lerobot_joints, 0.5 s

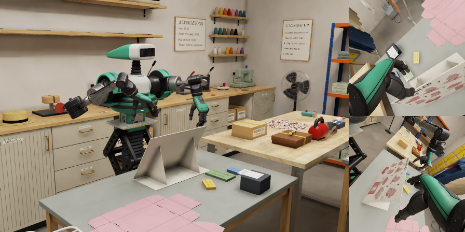R joints 52 68 -24 102 114 -93 -47, 416 -281 373, 1 8 -100, 17 98 8, 96, tips 15 -12 123, 21 106 124, 4 106 125, -13 107 122, -28 104 102. L joints 96 20 -82 81 79 -92 58, 506 4 320, -38 2 -93, -92 4 38, 47, tips 15 -16 125, 24 -78 125, 6 -78 125, -10 -40 66, -22 -39 59. Torso joints 340. Base. Camera 1675 -1340 726, -69 70 -21, 71 70 1
{"right_j1.pos": 51.9, "right_j2.pos": 67.5, "right_j3.pos": -24.2, "right_j4.pos": 101.6, "right_j5.pos": 113.8, "right_j6.pos": -92.9, "right_j7.pos": -47.1, "right_grip.pos": 100, "right_thumb_x.pos": 15.0, "right_thumb_y.pos": -12.0, "right_thumb_z.pos": 123.1, "right_index_x.pos": 21.1, "right_index_y.pos": 105.7, "right_index_z.pos": 124.2, "right_middle_x.pos": 4.0, "right_middle_y.pos": 106.3, "right_middle_z.pos": 125.3, "right_ring_x.pos": -12.5, "right_ring_y.pos": 106.7, "right_ring_z.pos": 121.6, "right_little_x.pos": -28.1, "right_little_y.pos": 104.4, "right_little_z.pos": 102.2, "left_j1.pos": 95.9, "left_j2.pos": 19.7, "left_j3.pos": -81.9, "left_j4.pos": 81.5, "left_j5.pos": 79.2, "left_j6.pos": -92.1, "left_j7.pos": 58.3, "left_grip.pos": 49, "left_thumb_x.pos": 15.1, "left_thumb_y.pos": -15.8, "left_thumb_z.pos": 124.7, "left_index_x.pos": 23.7, "left_index_y.pos": -77.9, "left_index_z.pos": 125.4, "left_middle_x.pos": 6.1, "left_middle_y.pos": -77.6, "left_middle_z.pos": 125.3, "left_ring_x.pos": -10.0, "left_ring_y.pos": -40.2, "left_ring_z.pos": 65.7, "left_little_x.pos": -21.6, "left_little_y.pos": -38.9, "left_little_z.pos": 59.3, "t1.pos": 339.7, "forward.pos": 0.0, "left.pos": 0.0, "turn_left.pos": 0.0}

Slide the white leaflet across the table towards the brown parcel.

{"right_j1.pos": 51.9, "right_j2.pos": 67.6, "right_j3.pos": -24.2, "right_j4.pos": 101.6, "right_j5.pos": 113.8, "right_j6.pos": -92.9, "right_j7.pos": -47.1, "right_grip.pos": 100, "right_thumb_x.pos": 14.9, "right_thumb_y.pos": -12.0, "right_thumb_z.pos": 123.1, "right_index_x.pos": 21.1, "right_index_y.pos": 105.6, "right_index_z.pos": 124.3, "right_middle_x.pos": 3.9, "right_middle_y.pos": 106.3, "right_middle_z.pos": 125.3, "right_ring_x.pos": -12.6, "right_ring_y.pos": 106.7, "right_ring_z.pos": 121.6, "right_little_x.pos": -28.2, "right_little_y.pos": 104.3, "right_little_z.pos": 102.2, "left_j1.pos": 93.7, "left_j2.pos": 21.3, "left_j3.pos": -82.6, "left_j4.pos": 85.7, "left_j5.pos": 78.1, "left_j6.pos": -91.2, "left_j7.pos": 61.5, "left_grip.pos": 48, "left_thumb_x.pos": 15.2, "left_thumb_y.pos": -15.8, "left_thumb_z.pos": 124.7, "left_index_x.pos": 24.4, "left_index_y.pos": -77.9, "left_index_z.pos": 125.3, "left_middle_x.pos": 6.1, "left_middle_y.pos": -77.7, "left_middle_z.pos": 124.9, "left_ring_x.pos": -10.0, "left_ring_y.pos": -40.2, "left_ring_z.pos": 65.7, "left_little_x.pos": -21.4, "left_little_y.pos": -38.9, "left_little_z.pos": 59.2, "t1.pos": 339.3, "forward.pos": 0.1, "left.pos": 0.2, "turn_left.pos": 0.0}
